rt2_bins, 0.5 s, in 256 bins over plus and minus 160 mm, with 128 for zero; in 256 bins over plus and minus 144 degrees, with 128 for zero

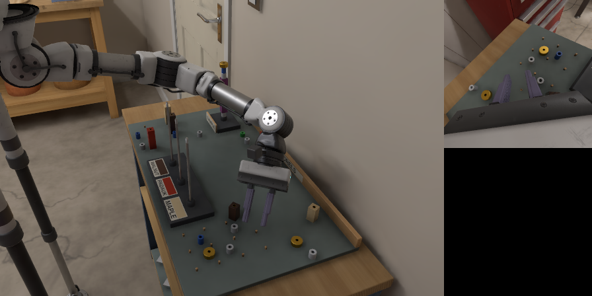R 659 -398 69, -45 -57 -68, -78 62 0, 30. Base. Camera 390 -927 685, 28 76 -58, 94 -34 0

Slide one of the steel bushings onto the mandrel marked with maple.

0 107 146 121 128 128 146 196 128 128 128
